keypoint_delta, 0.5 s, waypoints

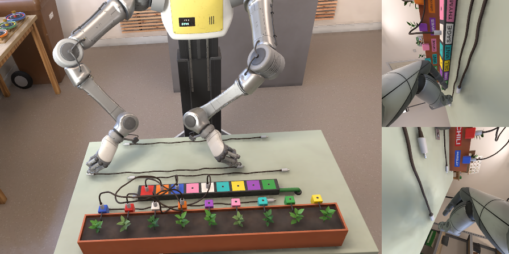R -452 948 890, -81 59 0, 0 0 -100, 9, tips 16 33 135, 16 69 136, 7 47 80, -11 44 71. L 126 949 899, 81 59 3, -3 0 100, 9, tips 16 -32 134, 16 -69 136, 7 -46 80, -11 -43 71. Base. Camera 995, -4 65 76, 100 6 0

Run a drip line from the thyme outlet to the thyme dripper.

R511553501481469501482469492t500500500i500500500m500500500r500500500 L491552503518470498518470507t500500500i500500500m500500500r500500500 B500500500
